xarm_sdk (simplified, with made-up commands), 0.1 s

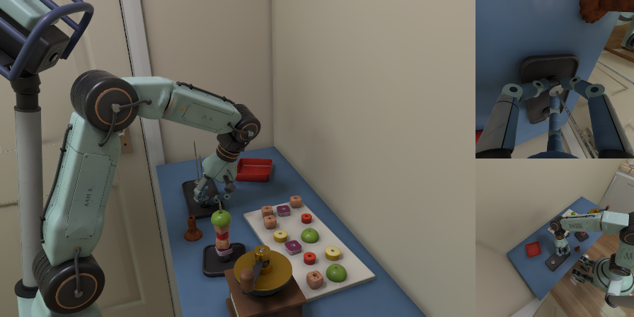R 352 124 34, -34 30 -89, -67 59 45, 22, tips 0 -19 146, 17 9 146, -16 9 146. Base. Camera -15 -738 605, 43 79 -44, 86 -51 -5
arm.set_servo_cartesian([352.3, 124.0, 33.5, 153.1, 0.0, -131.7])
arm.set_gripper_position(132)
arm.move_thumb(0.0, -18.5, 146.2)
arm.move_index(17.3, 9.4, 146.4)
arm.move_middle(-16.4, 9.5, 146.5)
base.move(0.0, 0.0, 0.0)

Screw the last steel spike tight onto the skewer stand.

arm.set_servo_cartesian([351.5, 124.2, 33.7, 153.1, 0.0, -158.1])
arm.set_gripper_position(43)
arm.move_thumb(0.0, -12.5, 144.2)
arm.move_index(7.3, 5.4, 142.4)
arm.move_middle(-7.5, 4.5, 142.5)
